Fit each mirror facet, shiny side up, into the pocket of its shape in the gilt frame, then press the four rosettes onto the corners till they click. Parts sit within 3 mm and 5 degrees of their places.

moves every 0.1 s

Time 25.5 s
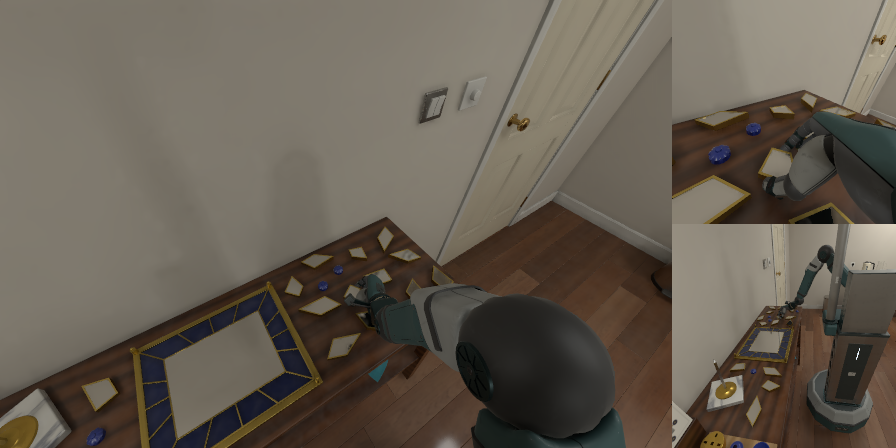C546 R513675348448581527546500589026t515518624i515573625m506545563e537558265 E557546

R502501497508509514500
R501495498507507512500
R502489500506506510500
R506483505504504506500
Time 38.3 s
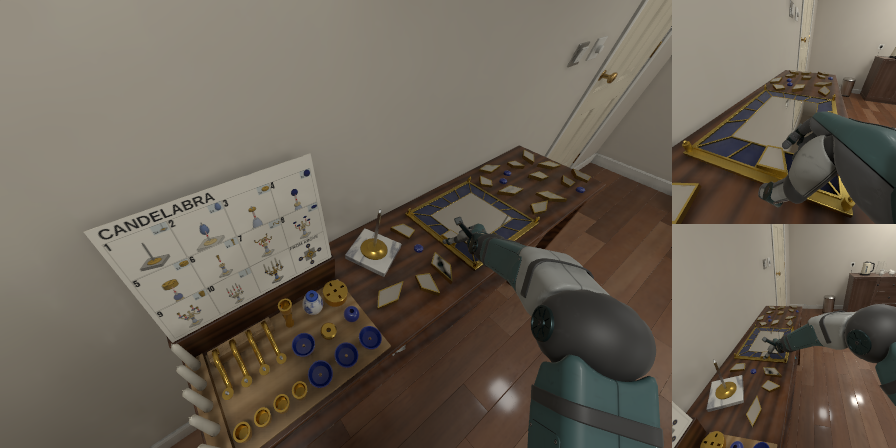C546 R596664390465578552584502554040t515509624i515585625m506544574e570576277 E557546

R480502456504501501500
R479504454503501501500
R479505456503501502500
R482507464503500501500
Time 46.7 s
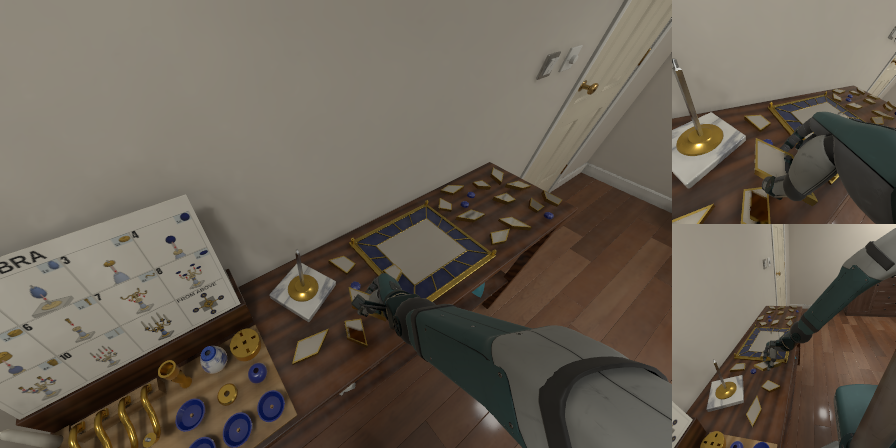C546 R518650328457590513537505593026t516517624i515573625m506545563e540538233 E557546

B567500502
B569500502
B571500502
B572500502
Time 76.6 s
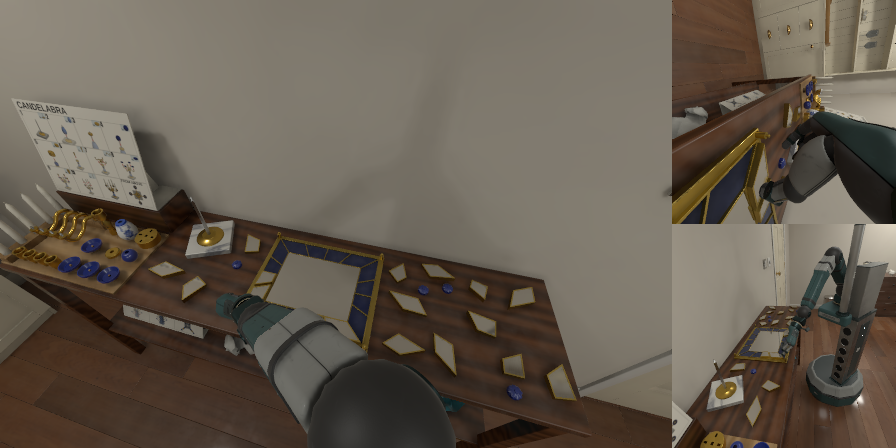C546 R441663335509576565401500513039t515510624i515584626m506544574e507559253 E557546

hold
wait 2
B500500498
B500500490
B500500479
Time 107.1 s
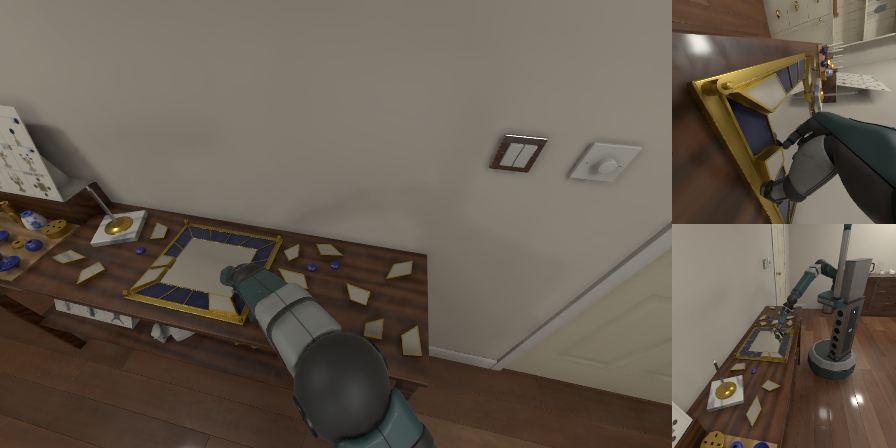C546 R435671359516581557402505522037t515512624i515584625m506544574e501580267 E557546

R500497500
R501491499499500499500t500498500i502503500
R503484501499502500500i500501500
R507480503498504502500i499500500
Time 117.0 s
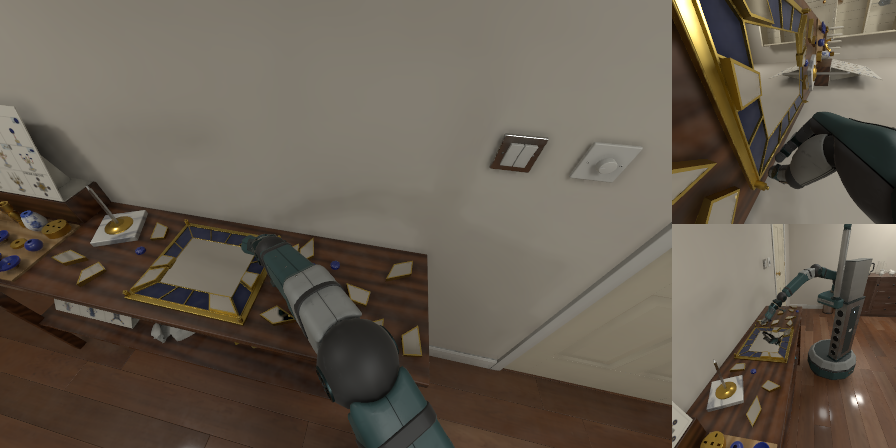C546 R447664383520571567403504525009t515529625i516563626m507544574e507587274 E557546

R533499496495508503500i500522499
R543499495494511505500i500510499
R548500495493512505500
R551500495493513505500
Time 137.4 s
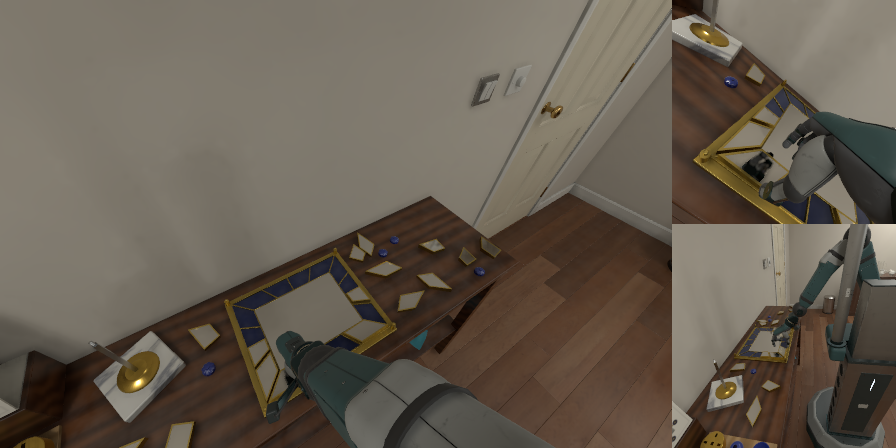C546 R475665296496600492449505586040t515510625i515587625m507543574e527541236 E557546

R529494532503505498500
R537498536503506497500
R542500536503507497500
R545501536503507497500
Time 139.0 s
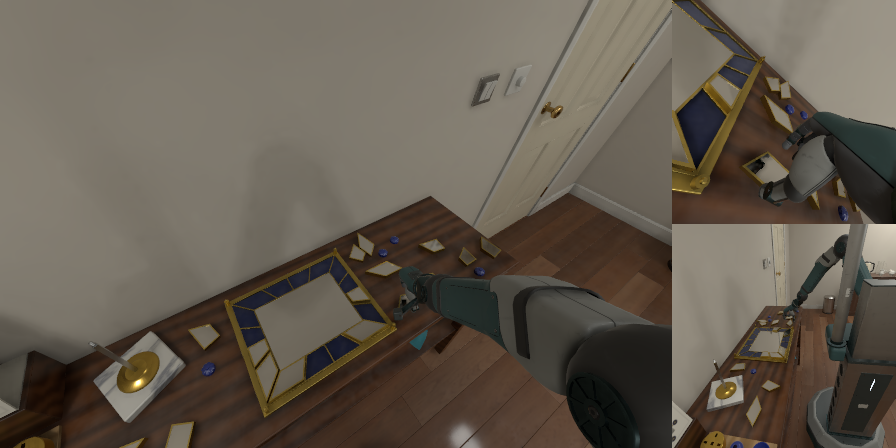C546 R551667341514599502484500599039t515509625i515584625m507543574e549548254 E557546

R512506502
R505503500
hold
hold
hold
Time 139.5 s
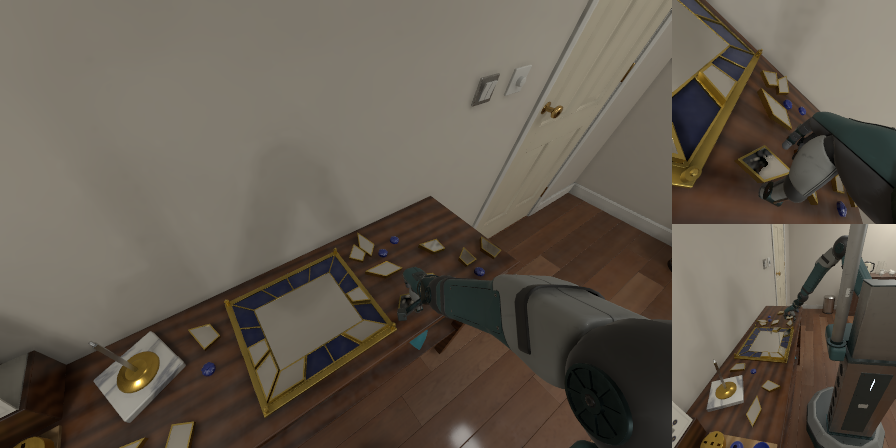C546 R553668342515599502485500599039t515509625i515584625m507543574e551549256 E557546

hold
R498503500
R496507500500499500500
R495511500
R496512499500499500500t499503499i500495500
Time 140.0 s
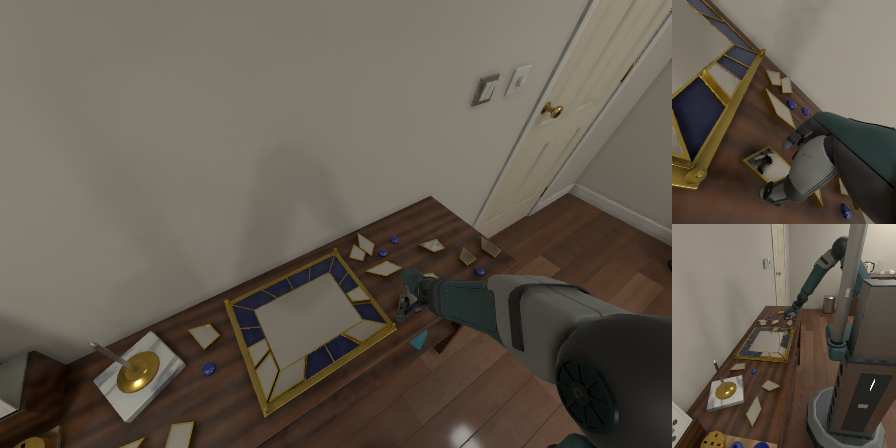C546 R552671342515599503484500599039t515509625i515584625m507543574e550550257 E557546

R498510499
R499507500t500503500i500495500
R500504500t500504500i500495500
Rt500504500i500495500
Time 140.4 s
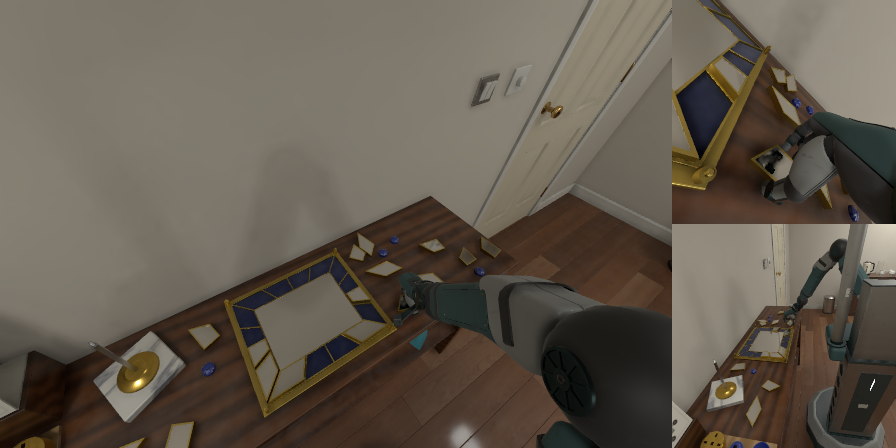C546 R551675341515599503484500599033t515513624i515578625m507543574e550551259 E557546

Rt500504500i500495500
Rt500504500i500495500
Rt500504500i500499500
Rt500501500i500498500
Rt501505499i501495499m500500499
Rt501509499i501490499m500500497
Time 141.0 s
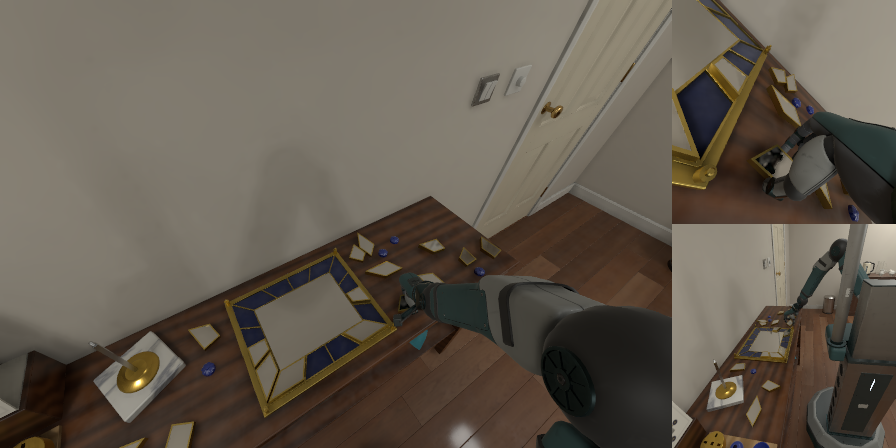C546 R551675341515599503484500599027t515517624i515574625m507543574e550551259 E557546

R500500500500498498500t501510499i501489498
R499500500501495496500t500511499i501489498m500500497
R498500499502491494500i501489498m500500497
R498500498503488491500m500500497
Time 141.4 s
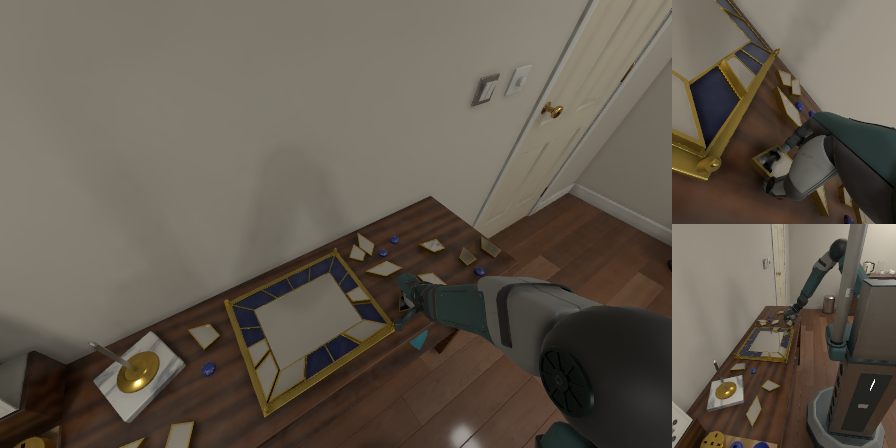C546 R551675341522597506474500597026t515517624i515573625m507543570e550551259 E557546

R498501499504487490500m500500497
R498501499504486489500
R499501498505486488500t501511498m500500497
R499501498506486488500
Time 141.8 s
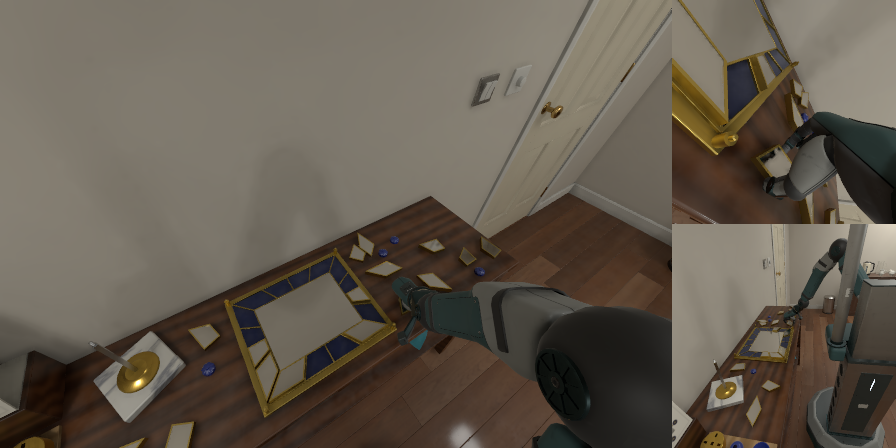C546 R551675341535592519454499589026t515517624i515573625m507543566e549551259 E557546

R498501497506487488500m500500497
R498502497507487488500
R498502497508488488500
R499502498509489488500m500501499
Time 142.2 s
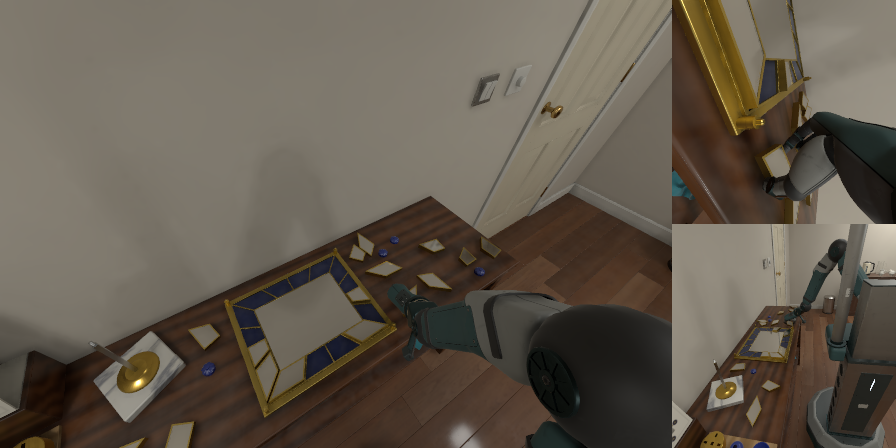C546 R550675341545581536438500578026t515518624i515573625m507543564e548552260 E557546

R499502497510490488500
R499502497511490488500
R500501497511491489500
R500498498511492489500
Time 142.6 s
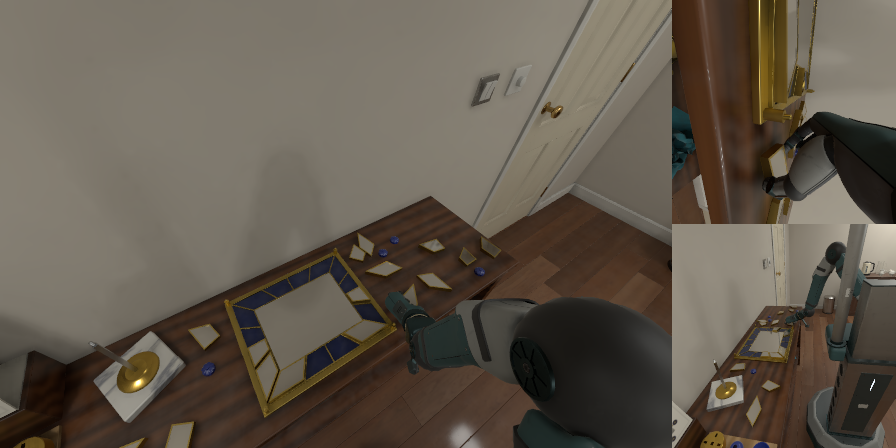C546 R550675340551568553428500570026t515518624i515573625m507544563e547554263 E557546

R498491499509494492500
R495483501506496495500
R487480505503496497500
R476482509501494499500
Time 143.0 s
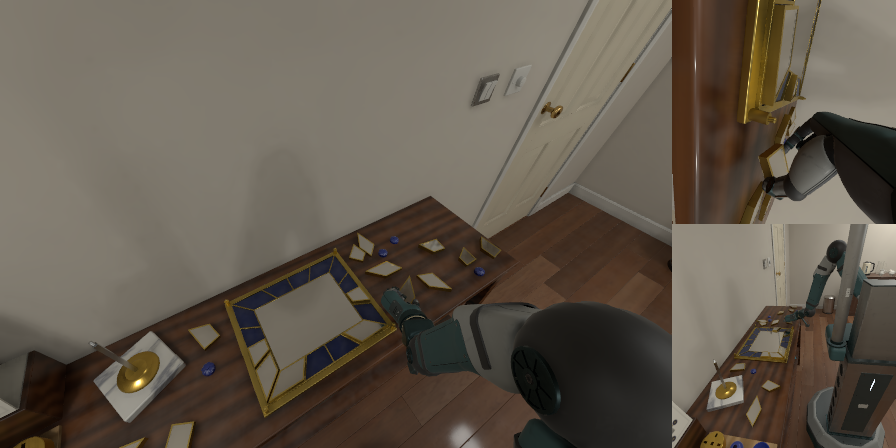C546 R546668342552557564422500563026t515517624i515573625m507544563e545553261 E557546

R464486514500493500500
R455490517500491500500
R450493519500491500500
R449494519500491500500t499511498m500501499
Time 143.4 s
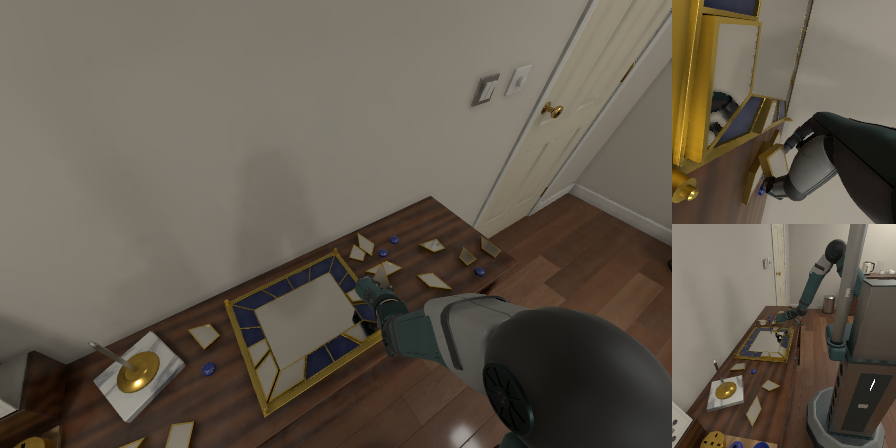C546 R527664350543557570415500553026t515517624i515573625m507544563e539552260 E557546

R449494518500491500500
R450494517500492501500
R457497515500493501500
R466501512500495500500
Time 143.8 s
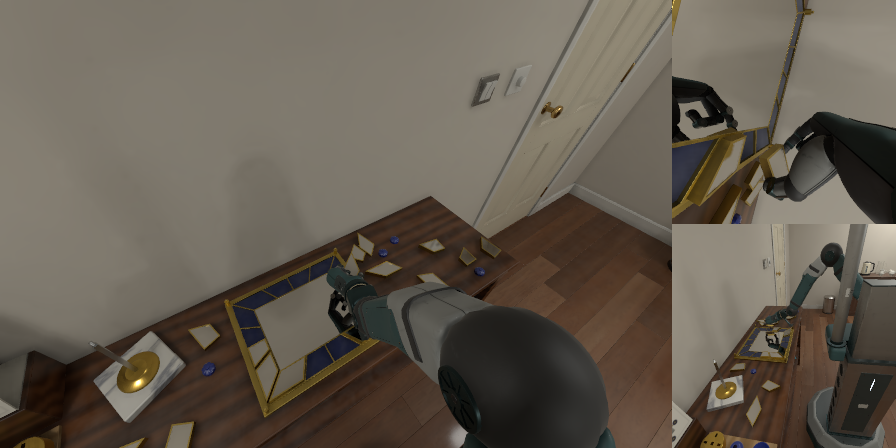C546 R510662357536558573410500544027t514517624i515573625m507545563e532555261 E557546

R478503507500496500500
R489504502
hold
hold
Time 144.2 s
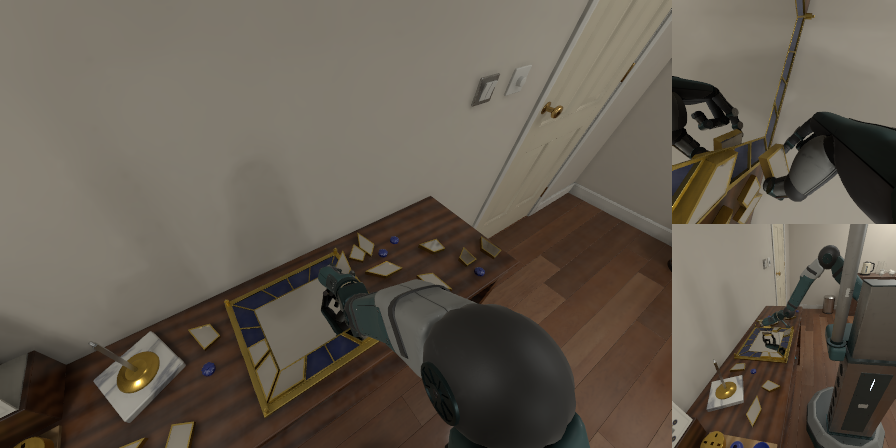C546 R504663359534558575409500541027t514517624i515573625m507545563e529557263 E557546

hold
hold
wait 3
B502500500
B508500500
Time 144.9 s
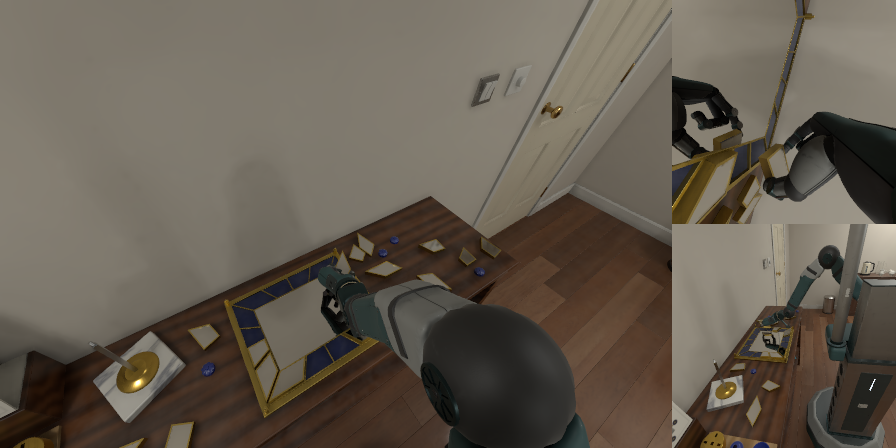C546 R504663359534557575409500541027t514517624i515573625m507545563e530557263 E557546

B516500500
B525500500
B533500499
R500500500 B541500499
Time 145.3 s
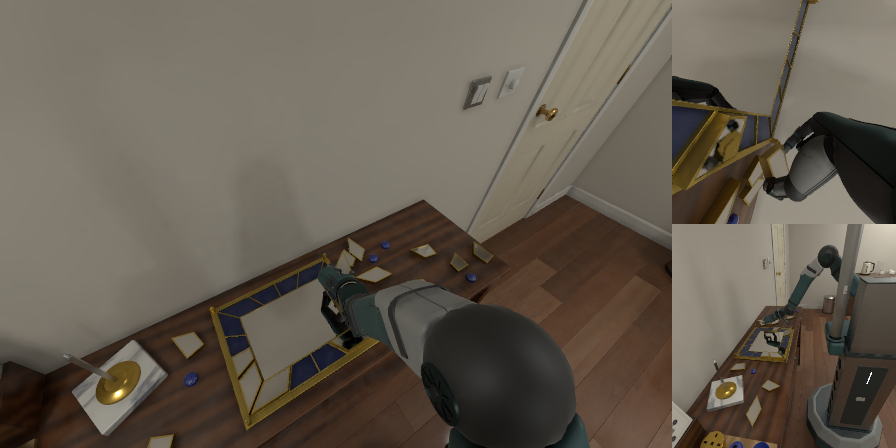C546 R504663359534557575409500541027t514517624i515573625m507545563e528557262 E557546

B548500499
B554500499
B559500499
B563500499
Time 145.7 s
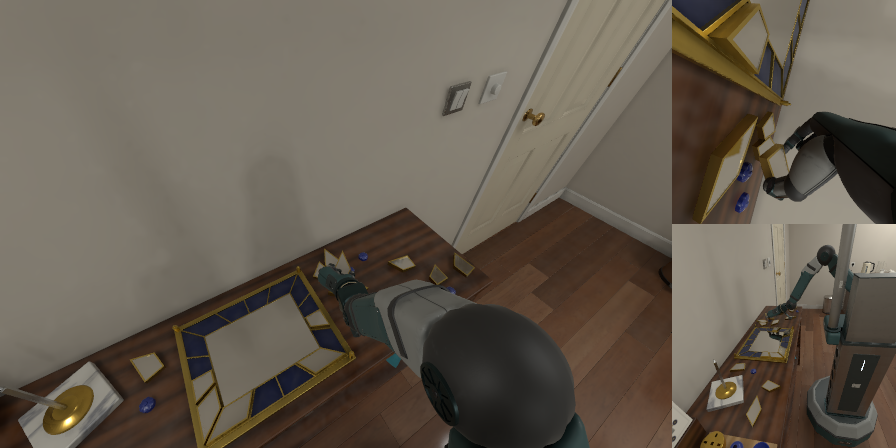C546 R504663359534558575409500541027t514517624i515573625m507545563e529557263 E557546

B567500499
B570500498
B571500498
B571500498
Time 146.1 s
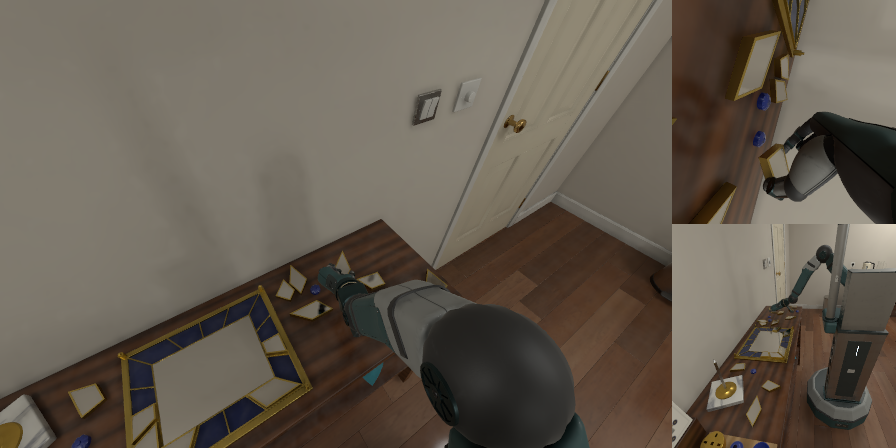C546 R504664359533558575409500541027t514517624i515573625m507545563e526557261 E557546

Rt501511499 B570500499
B568500499
B565500499
B561500499
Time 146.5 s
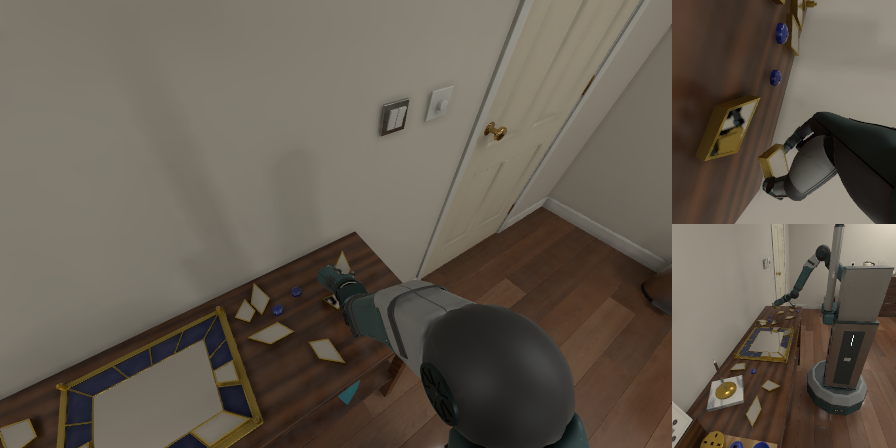C546 R504663359533558575409500541027t515517624i515573625m507545563e526557261 E557546

B556500499
B549500499
B543500499
B536500499
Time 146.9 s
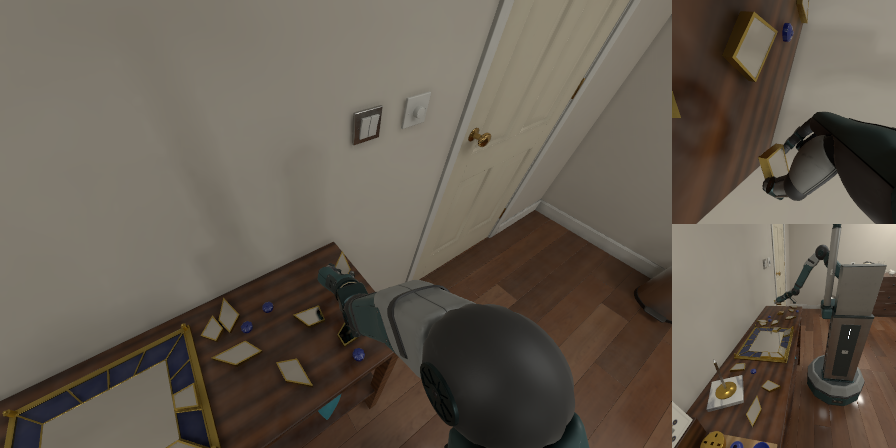C546 R504663359533558575409500541027t515517624i515573625m507545563e527557262 E557546

B528500499
B519500500
B510500500
B503500502
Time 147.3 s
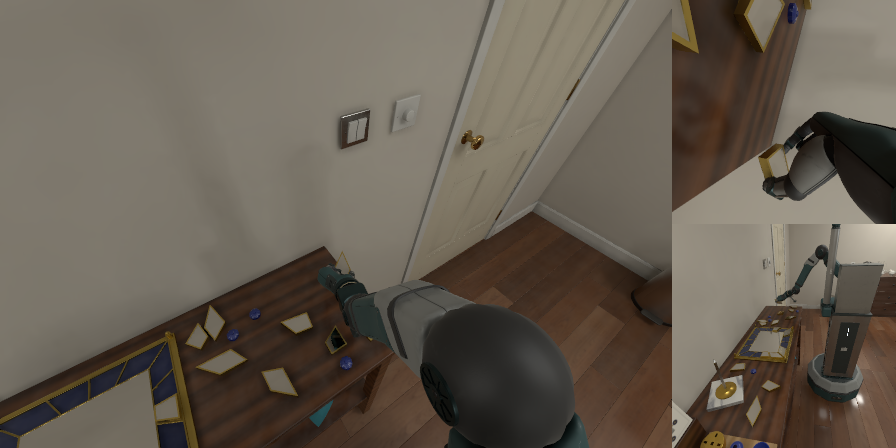C546 R504664359533558575409500541027t515517624i515573625m507545563e529557263 E557546

B500500510
B500500521
R500499500 B500500533
B500500544
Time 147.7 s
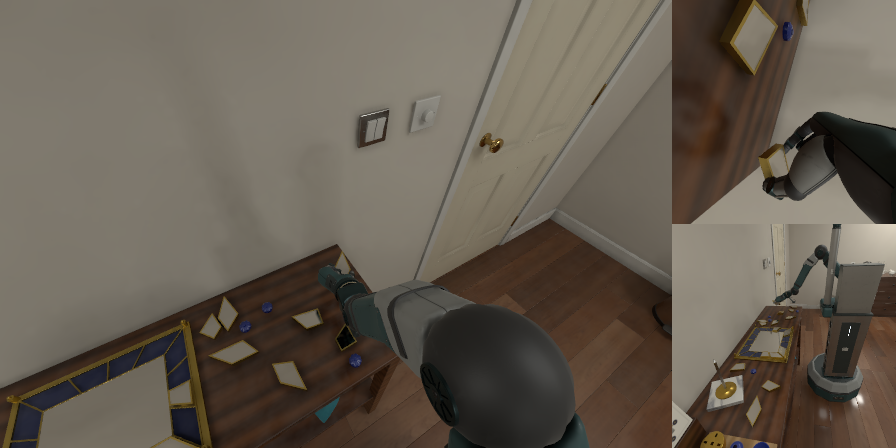C546 R504663359533558575409500541027t515517624i515573625m507545563e530557263 E557546

R499499499 B500500554
R499500499 B500500561
R499500500 B500500568
B500500573
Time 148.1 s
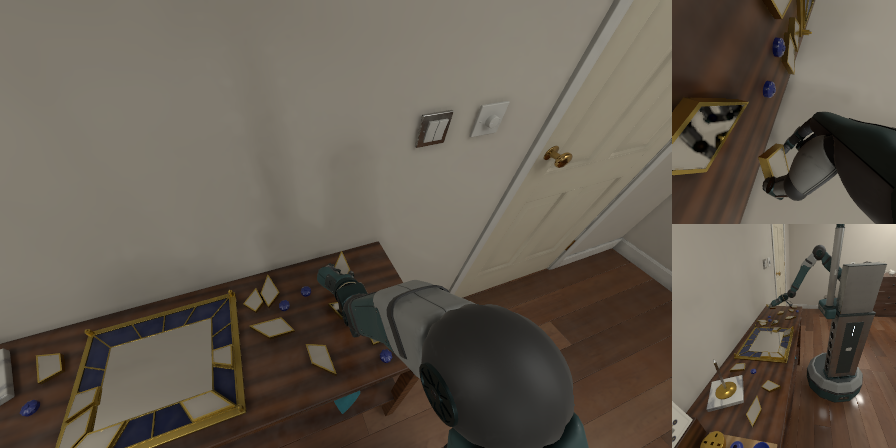C546 R503663359533558575409500541027t515517624i515573625m507545563e531557263 E557546

B500500577
B499500578
B500500579
B500500577
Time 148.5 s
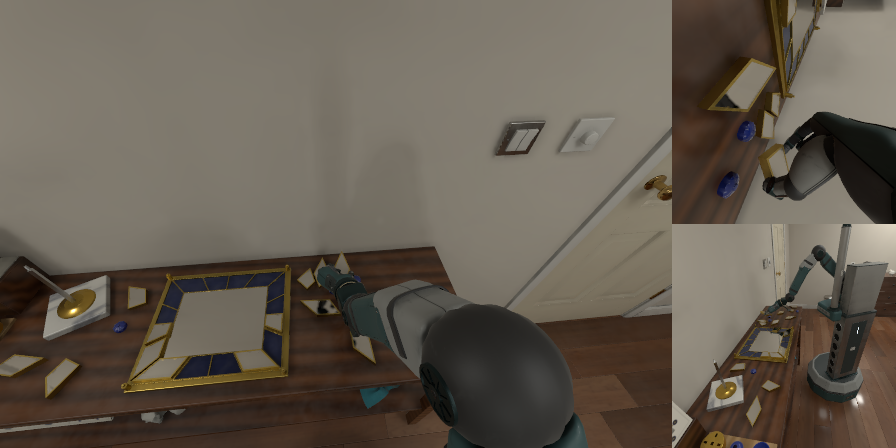C546 R503663359533558575409500541027t515517624i515573625m507545563e529557263 E557546

B500500574
B500500568
B500500561
B500500552
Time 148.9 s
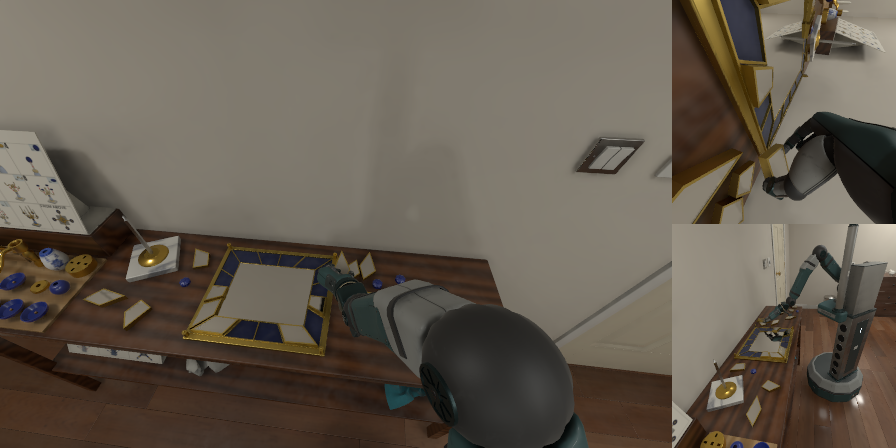C546 R503663359533558575409500541027t515517624i515573625m507545563e529557263 E557546

B500500543
B500500533
R501499500 B500500521
B500500509
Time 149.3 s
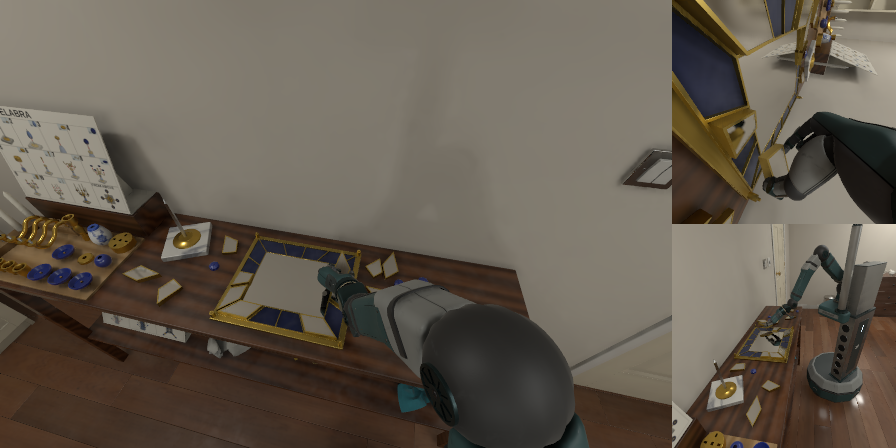C546 R504663359533558575409500541027t515517624i515573625m507545563e530557263 E557546

R502500500
hold
hold
hold
R493499502499499500500
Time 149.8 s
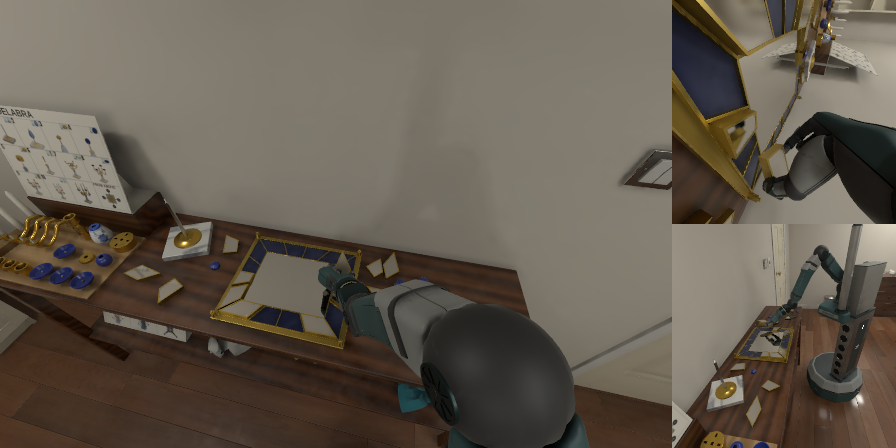C546 R504663359534558575409500541027t515517624i515573625m507545563e529557263 E557546

R484499506498498500500
R471498511497497501500
R459499515496495501500
R451498517496495501500
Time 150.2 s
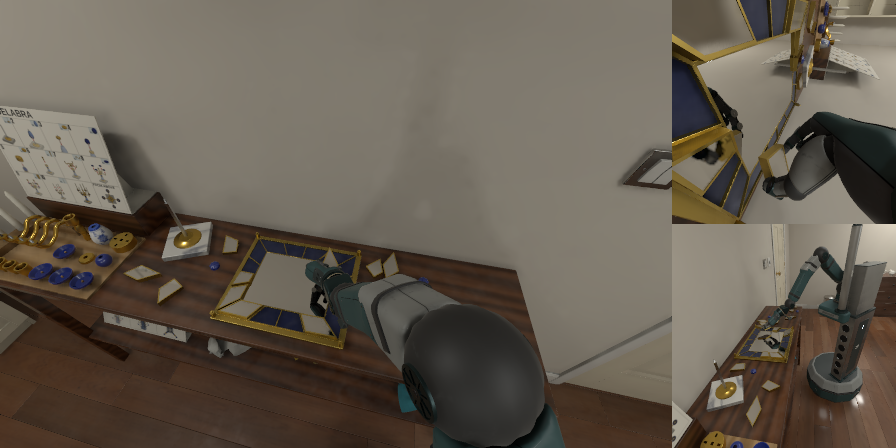C546 R492663364530561573407501537027t515517624i515573625m507545563e525560264 E557546

R448498517495495501500
R446498517495495501500
R445499517496495501500
R445499517496495501500
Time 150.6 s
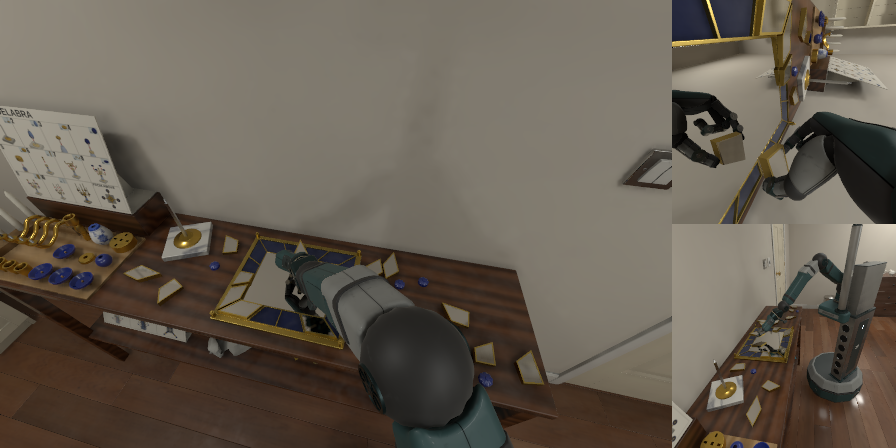C546 R470663372524566571405503530027t515517624i515573625m507545563e517568268 E557546

R445498517495496501500
R446498518495496500500
R447499518496497500500
R454501515496497501500
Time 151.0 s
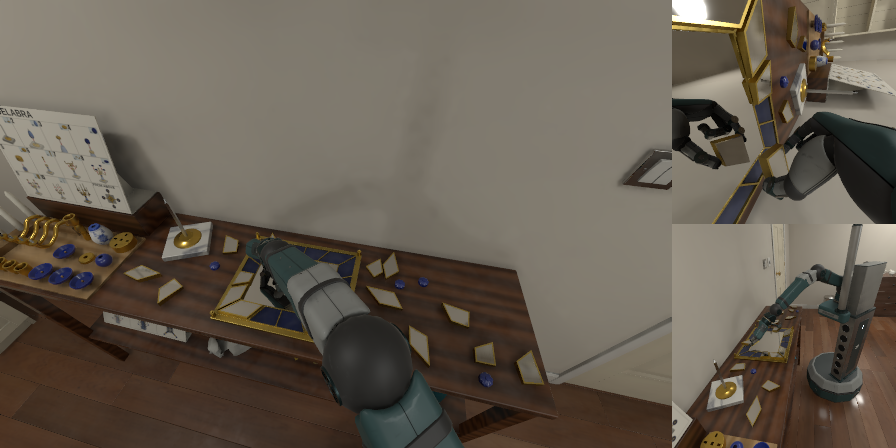C546 R447663380521572567403505524027t515517624i515573625m507545563e507584273 E557546

R463503511497498500500
R476505506
R489505502500499501500
R496502500
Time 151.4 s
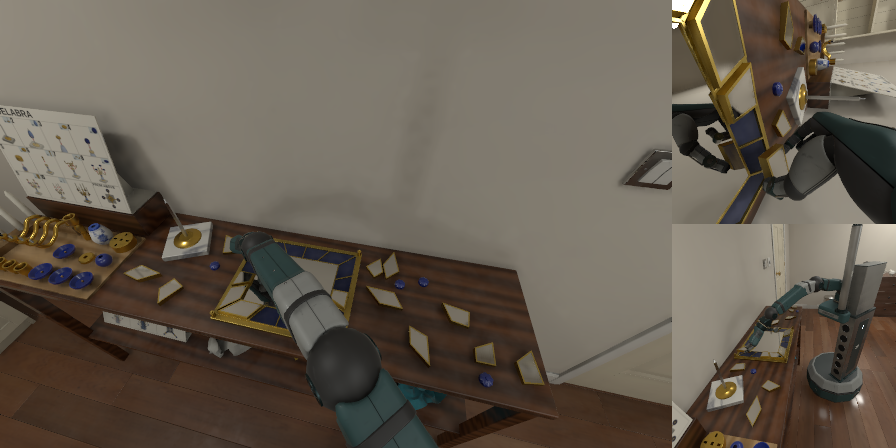C546 R437665383519574564403506522027t515517624i515573625m507545563e503598275 E557546

hold
hold
hold
hold
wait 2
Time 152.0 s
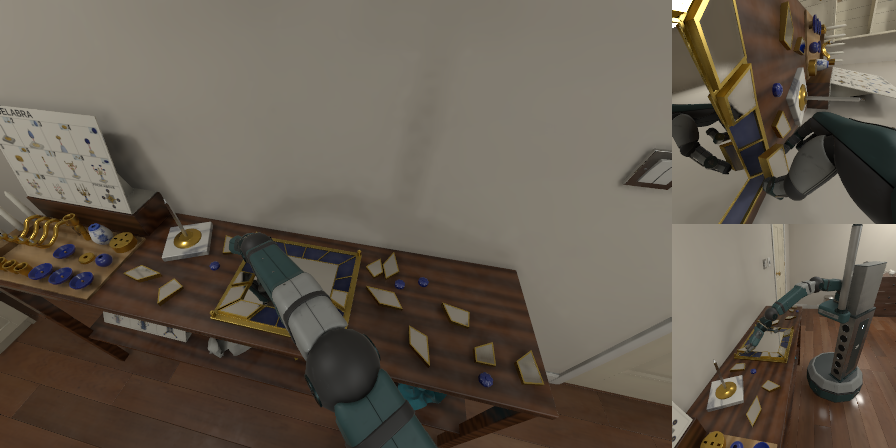C546 R436665383519574565403505522027t515517624i515573625m507545563e502598275 E557546

R500504500501499500500
R500508501502499500500
R500510500502499500500
R500510499
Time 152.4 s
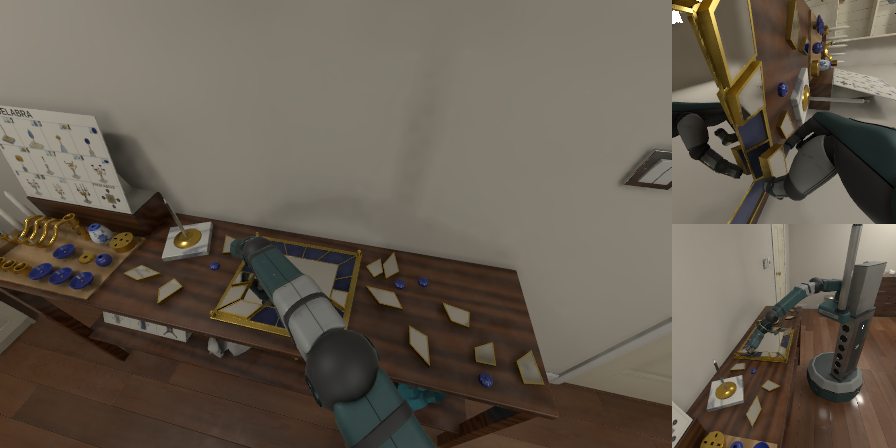C546 R436668384518572566402505521027t515517624i515573625m507545563e502599275 E557546

R501508498
R501506497
R501504497
R500502498
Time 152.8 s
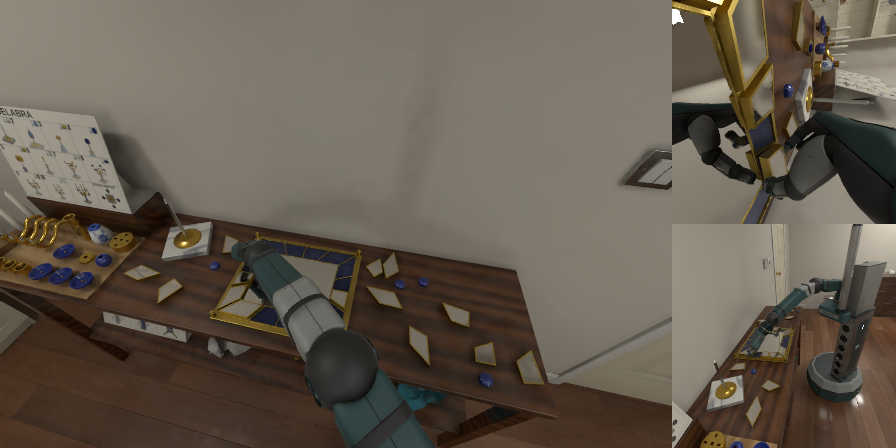C546 R436671383518572567402505521027t515517624i515573625m507545563e502599275 E557546

R500502500
R499501502
R499501503
R499500504
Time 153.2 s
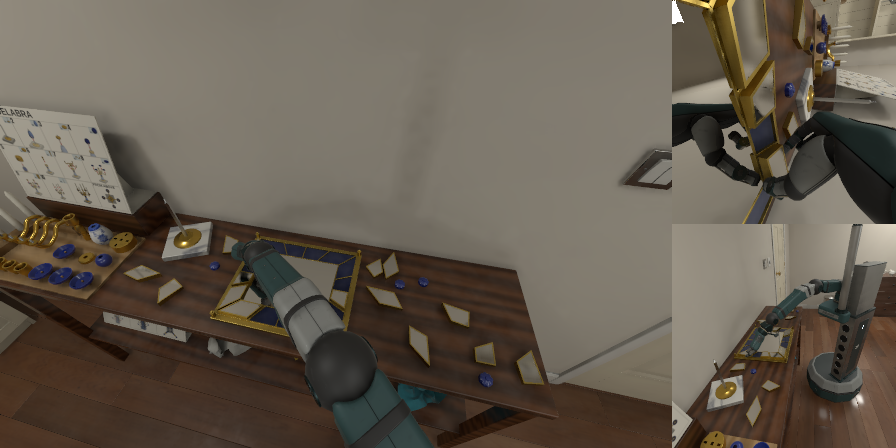C546 R436672384518572567402505521027t515517624i515573625m507545563e502601276 E557546

R499499503
hold
R500500501
R500500500t499509499i501493499
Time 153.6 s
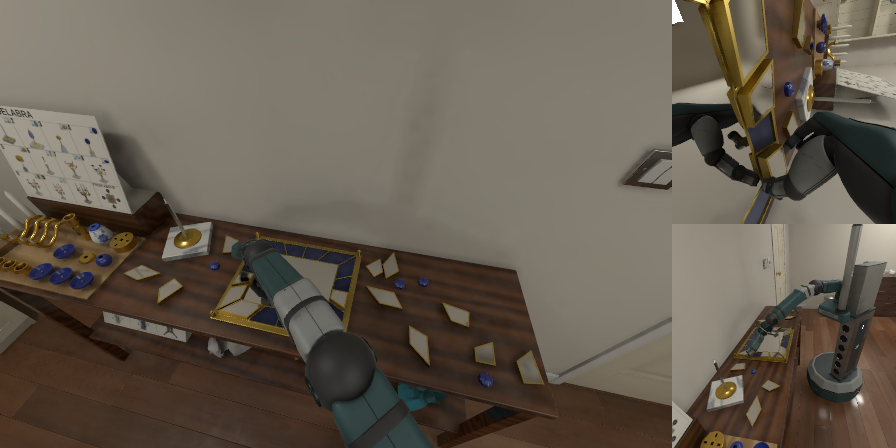C546 R436672384518572567402505521027t515517625i515572625m507545563e502602276 E557546

Rt500503500i501498500
Rt500499500i500501500
R501500501t500497500i500503500
Rt500495500i500505500
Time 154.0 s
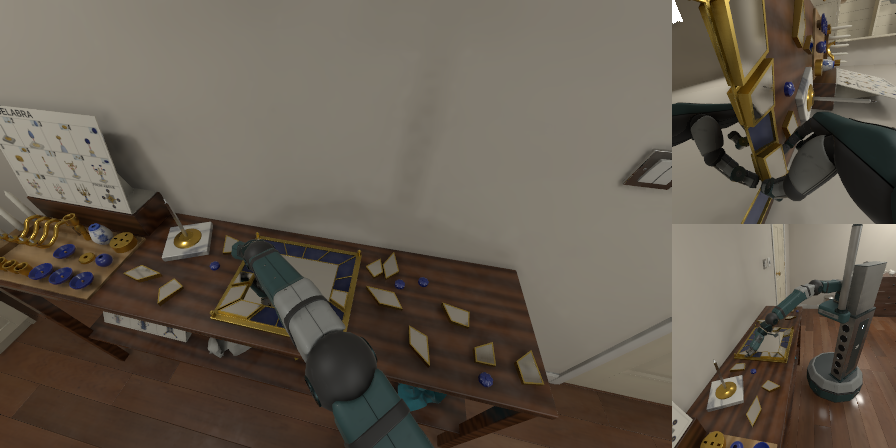C546 R436672384518572567402505521030t516515625i515574625m507545563e502602276 E557546

R501500500t500494500i500508500m500499505
R500500499t500498500i500506500m500498507
Rm500499508
Rm500500506
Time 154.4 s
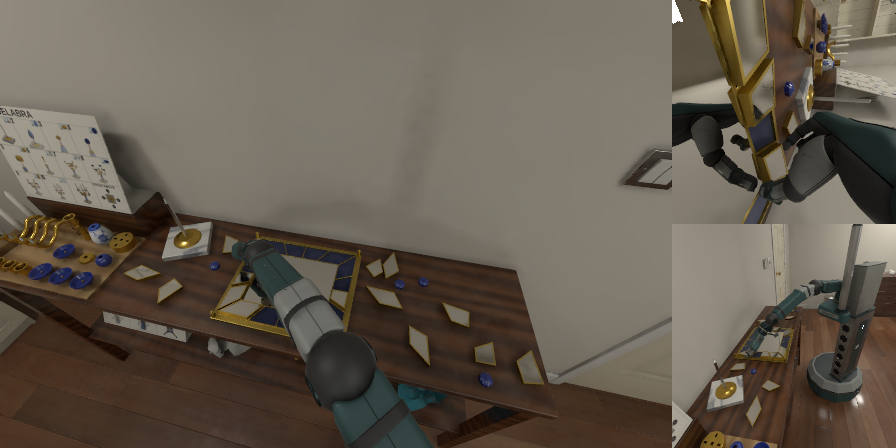C546 R436672384518572567402505521036t516511625i515581625m507543570e502602276 E557546

Rm500500505
hold
hold
R500495500
R501489499t500498500i500503500
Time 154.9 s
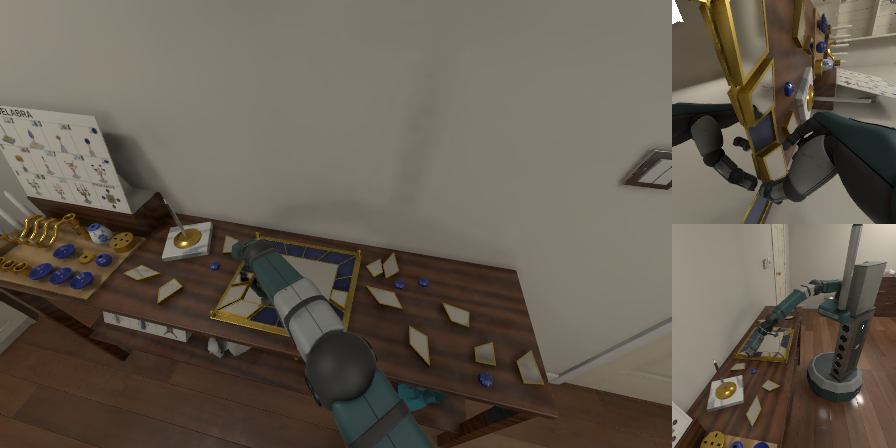C546 R436671384518572567402505521036t516511625i515581625m507543574e502602276 E557546

R505484499499501501500
R512481498498503501500
R524485496497505502500
R536490495496508503500
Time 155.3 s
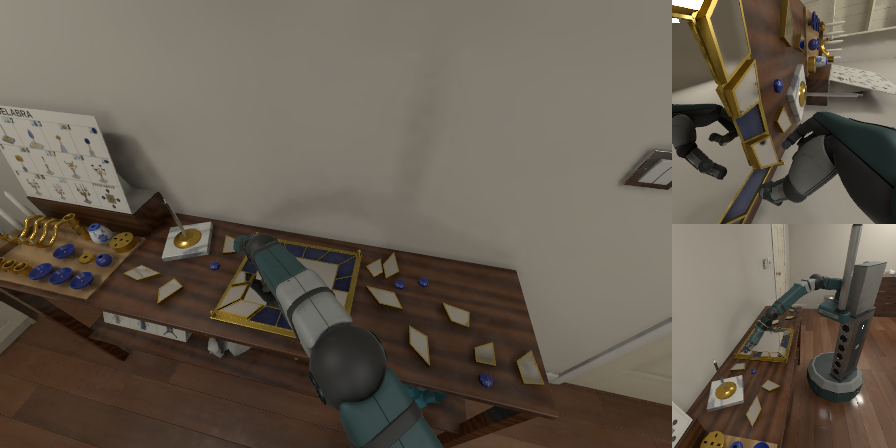C546 R442665383520574564403504525039t515510625i515584625m507543574e505592275 E557546

R544496494494510503500
R549499493493511504500
R551500493494512504500
R551500493494512504500
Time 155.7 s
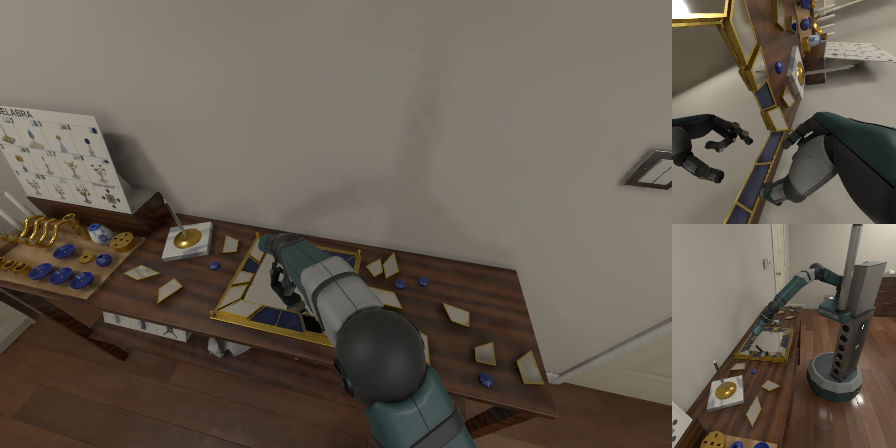C546 R461664380524580554408501540039t515510625i515584625m507543574e513578273 E557546

R552501494493512504500
R552501494493513504500
R552501494494513504500
R552501494494513504500
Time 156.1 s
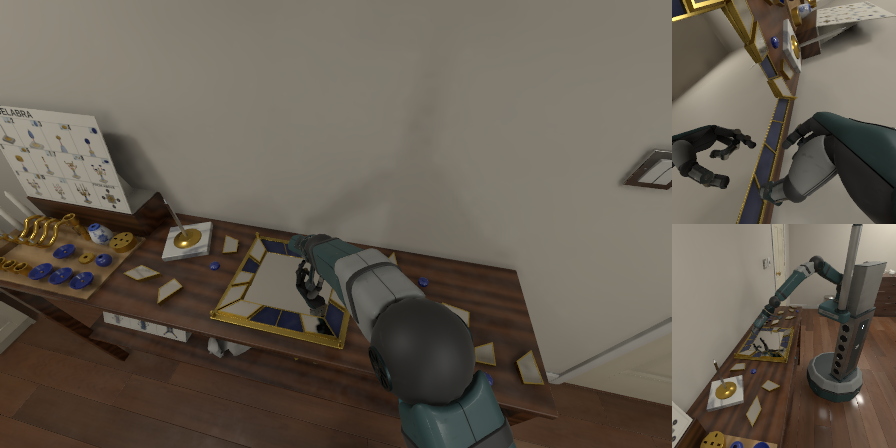C546 R483665376528586542418499557039t515510625i515584625m507543574e522570272 E557546

R552501494494514504500
R552500494495514505500
R552500493495514505500
R553501493495514504500
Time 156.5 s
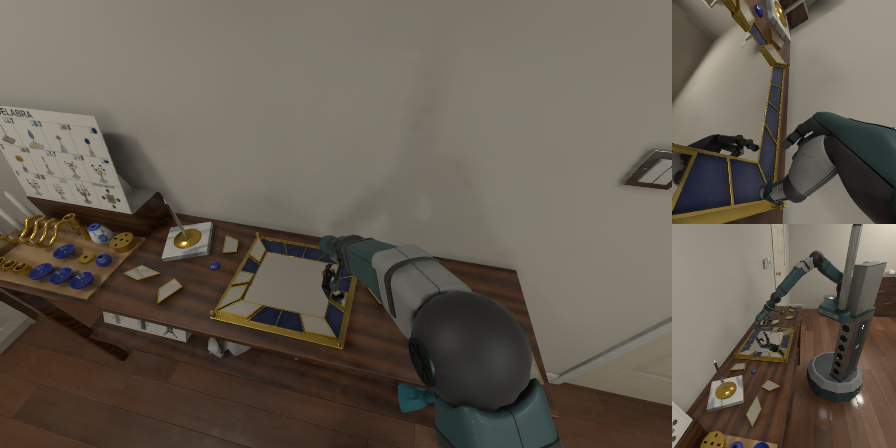C546 R502665373529591531429498571039t515510625i515584625m507543574e531564270 E557546

R553501494495514504500
R551502494496515505500
R542504495496513504500
R533506496497509503500
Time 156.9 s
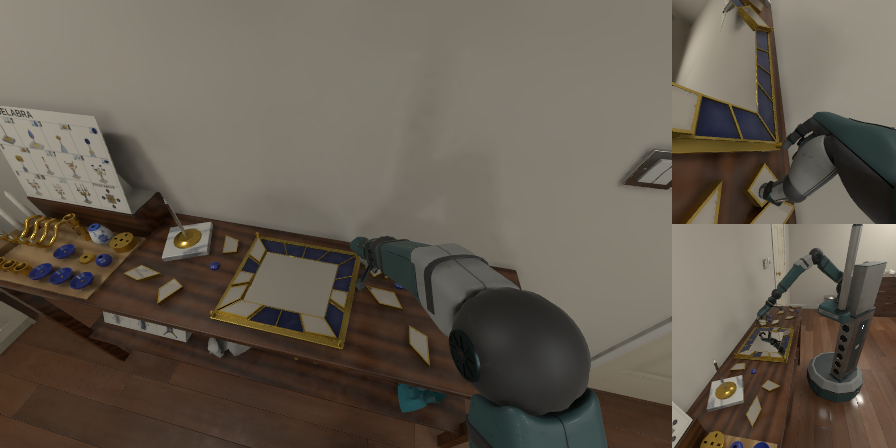C546 R525666369527595517448499585039t515510625i515584625m507543574e539561269 E557546

R520505498499505501500
R510504499500502500500
R504503499499501500500
hold
